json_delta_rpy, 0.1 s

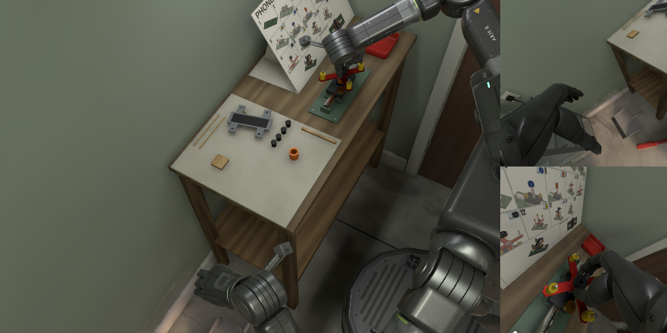R 532 -320 920, 1 -4 -100, 16 -99 4, 22, tips 17 26 124, 24 64 126, 7 63 126, -10 43 55, -22 42 51. L 396 429 987, 0 0 -100, -100 0 0, 96, tips 15 12 123, 21 -106 124, 4 -106 125, -13 -107 122, -28 -104 102. Base. Camera 114 592 1926, 38 -40 -84, -82 -57 -10

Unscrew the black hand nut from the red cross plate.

{"right": {"position": {"x": -0.2, "y": 0.1, "z": -0.9}, "rotation": {"roll": -0.1, "pitch": 0.1, "yaw": 6.7}, "grip": 0.08, "thumb": {"thumb_x": -0.9, "thumb_y": -2.9, "thumb_z": 1.2}, "index": {"index_x": 0.5, "index_y": 1.0, "index_z": 0.0}, "middle": {"middle_x": -0.4, "middle_y": 1.0, "middle_z": 0.0}}, "left": {"position": {"x": 0.2, "y": 0.3, "z": -0.2}}}
